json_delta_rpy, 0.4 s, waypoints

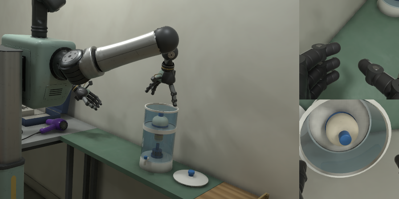R 553 -296 1165, 18 17 -97, 1 98 18, 126, tips 0 -72 146, 23 94 136, 0 73 147, -23 94 136. L 554 200 1004, 38 -71 -60, -88 -47 0, 25, tips 0 22 145, 23 -21 147, 0 -21 146, -23 -21 146. Camera -698 -1248 1506, 75 62 -22, 65 -75 9

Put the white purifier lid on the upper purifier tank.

{"right": {"position": {"x": 4.5, "y": -9.0, "z": 1.3}, "rotation": {"roll": 0.8, "pitch": -0.7, "yaw": 0.5}, "grip": 0.98, "thumb": {"thumb_x": 0.0, "thumb_y": 1.6, "thumb_z": -1.1}, "index": {"index_x": 0.0, "index_y": 8.0, "index_z": -6.8}, "middle": {"middle_x": 0.0, "middle_y": -3.9, "middle_z": -0.4}, "ring": {"ring_x": 0.0, "ring_y": 9.0, "ring_z": -6.5}}, "left": {"position": {"x": 0.0, "y": 0.1, "z": 0.0}, "thumb": {"thumb_x": 0.0, "thumb_y": 0.1, "thumb_z": 0.0}, "index": {"index_x": 0.0, "index_y": -0.1, "index_z": -0.1}, "middle": {"middle_x": 0.0, "middle_y": -0.1, "middle_z": 0.0}, "ring": {"ring_x": 0.0, "ring_y": -0.9, "ring_z": 0.0}}}
